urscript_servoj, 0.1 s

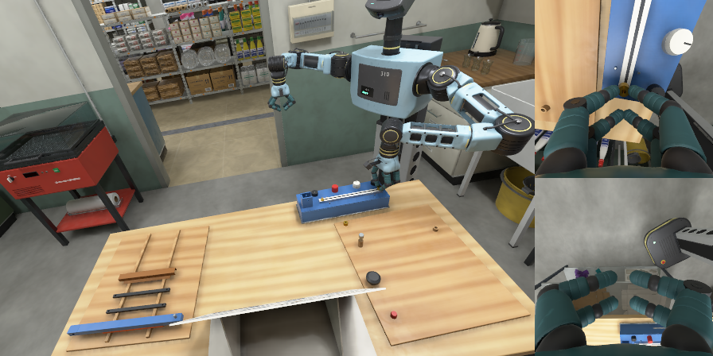R joints 95 87 -81 126 -81 101 70, 363 -340 234, 0 0 -100, -87 50 0, 13, tips 19 -15 109, 19 14 109, -19 15 109, -19 -15 109. L joints 49 69 -62 132 -107 92 -48, 350 234 94, -1 0 -100, -31 -95 0, 10, tips 19 13 130, 19 -13 130, -19 -6 128, -19 6 128. Torso joints 715. Base. Camera 1083 678 770, -39 -70 -60, -81 57 -14
servoj([1.6557, 1.5146, -1.4071, 2.1926, -1.4218, 1.7667, 1.2165]) # right
rq_move(226) # right
set_thumb([0.019, -0.015, 0.109]) # right
set_index([0.019, 0.014, 0.109]) # right
set_middle([-0.019, 0.015, 0.109]) # right
set_ring([-0.019, -0.015, 0.109]) # right
servoj([0.8629, 1.2018, -1.0768, 2.3090, -1.8623, 1.6035, -0.8452]) # left
rq_move(233) # left
set_thumb([0.019, 0.013, 0.130]) # left
set_index([0.019, -0.013, 0.130]) # left
set_middle([-0.019, -0.006, 0.128]) # left
set_ring([-0.019, 0.006, 0.128]) # left
set_torso([0.715])
set_base([0.000, 0.000, 0.0000])

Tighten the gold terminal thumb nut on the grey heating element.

servoj([1.6547, 1.5166, -1.4080, 2.1951, -1.4231, 1.7646, 1.2169]) # right
rq_move(227) # right
set_thumb([0.019, -0.014, 0.109]) # right
set_middle([-0.019, 0.014, 0.108]) # right
set_ring([-0.019, -0.014, 0.108]) # right
servoj([0.8787, 1.2029, -1.0953, 2.3112, -1.8594, 1.5988, -0.7613]) # left
rq_move(255) # left
set_thumb([0.019, 0.011, 0.129]) # left
set_index([0.019, -0.009, 0.128]) # left
set_middle([-0.019, -0.004, 0.127]) # left
set_ring([-0.019, 0.004, 0.127]) # left
set_torso([0.716])
